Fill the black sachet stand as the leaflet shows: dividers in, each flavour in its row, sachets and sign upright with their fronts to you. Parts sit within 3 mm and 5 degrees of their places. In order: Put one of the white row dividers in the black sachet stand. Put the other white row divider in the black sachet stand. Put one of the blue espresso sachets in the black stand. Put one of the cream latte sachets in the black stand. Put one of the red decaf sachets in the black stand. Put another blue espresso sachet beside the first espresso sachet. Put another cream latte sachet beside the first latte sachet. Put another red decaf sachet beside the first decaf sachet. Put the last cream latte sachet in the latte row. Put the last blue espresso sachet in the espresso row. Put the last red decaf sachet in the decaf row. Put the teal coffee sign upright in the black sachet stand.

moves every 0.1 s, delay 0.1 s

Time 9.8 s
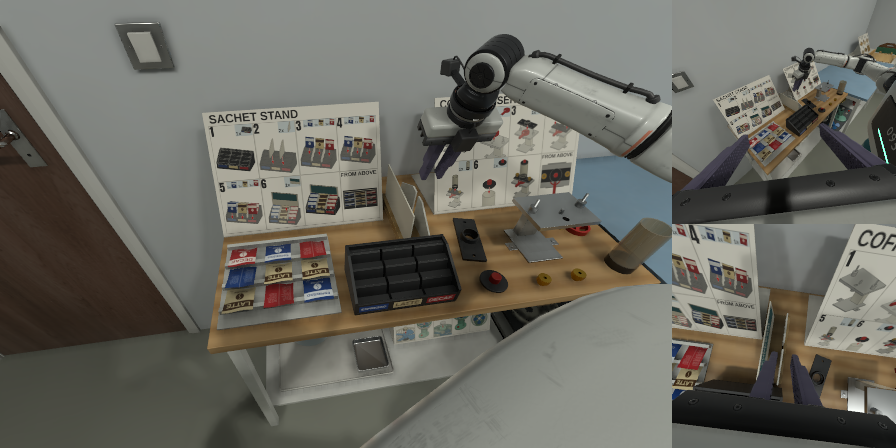C545 R553601394495594534599500513025e607550316 L448531281548553570585493447128e377556215

R500502501500500500500
hold
hold
R500503500
R500509500
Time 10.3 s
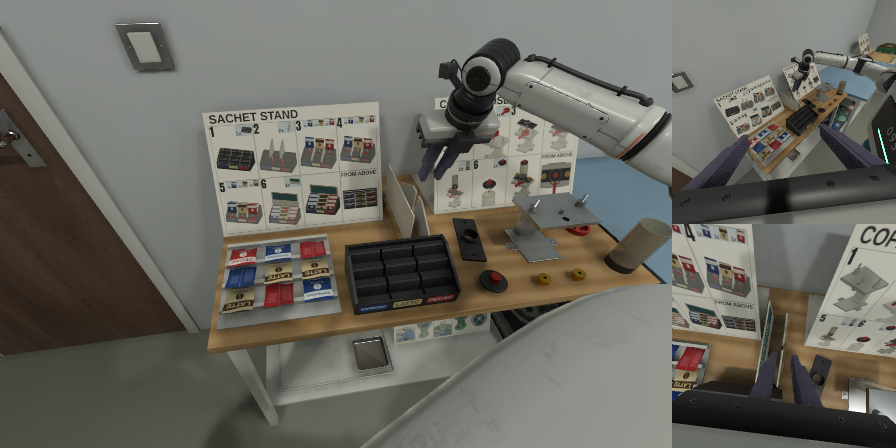C545 R553602394495594534599500513025e606551317 L448531281548553570585493447128e377556215

R500517500
R500524500
R499528500
R499529500
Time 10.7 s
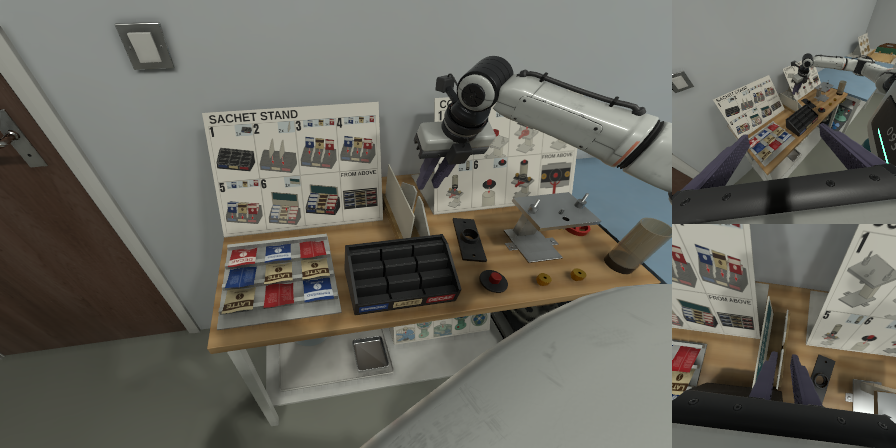C544 R553609394495594534599500513025e607552316 L448531281548553570585493447128e377556215

R499529500e499504500
R499527500e499503500
R500520500
R500514500
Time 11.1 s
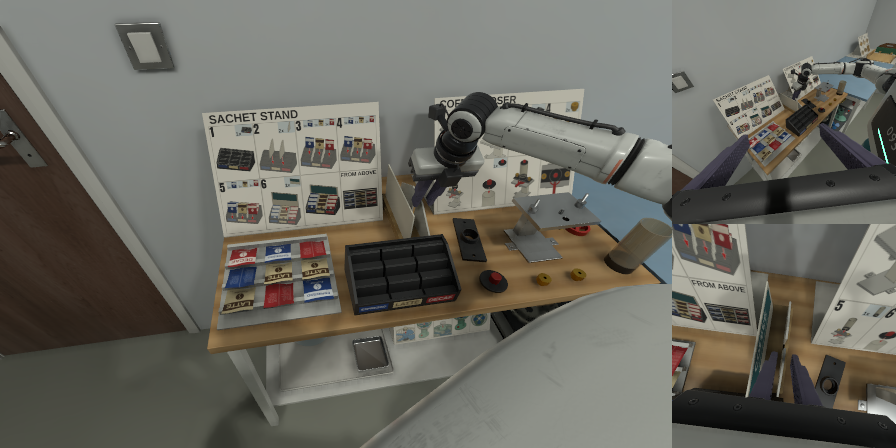C545 R552622394495594534599500513025e606554316 L448531281548553570585493447128e377556215

R500507500
hold
hold
R500499500500499500475
hold
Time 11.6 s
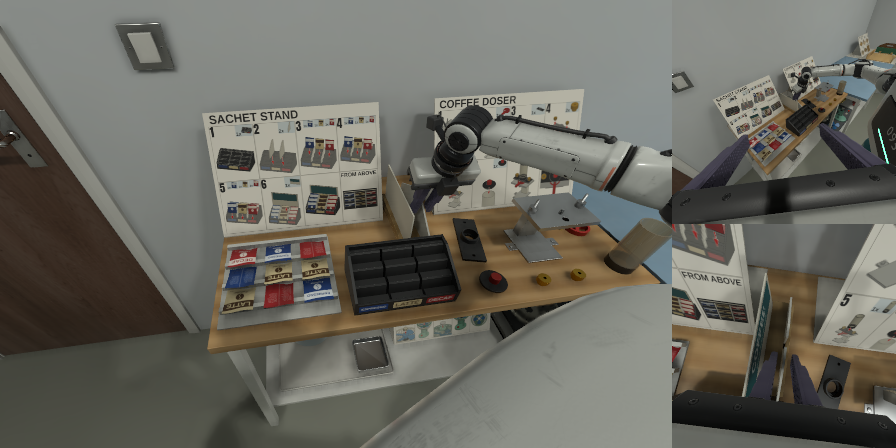C544 R552626394495594534599500513025e606555316 L448531281548553570585493447128e377557215

R500500500
hold
hold
hold
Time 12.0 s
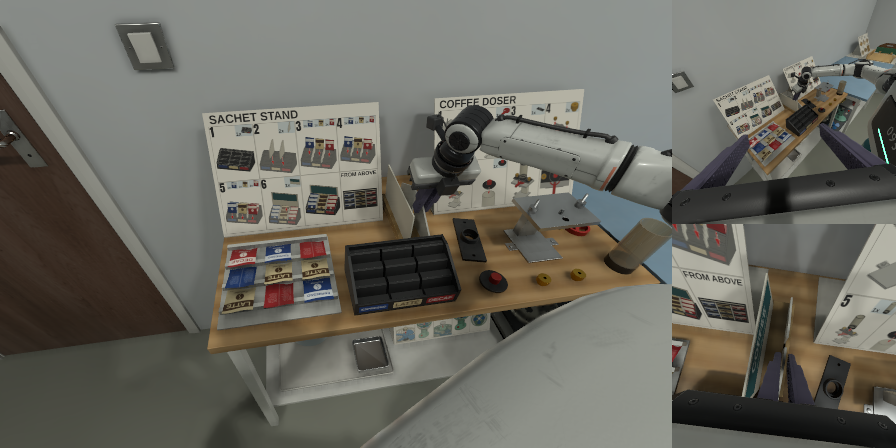C545 R552626394495594534599500514004e606555316 L448531281548553570585493447128e377557215

hold
hold
R500496500
R500491500
R500482500
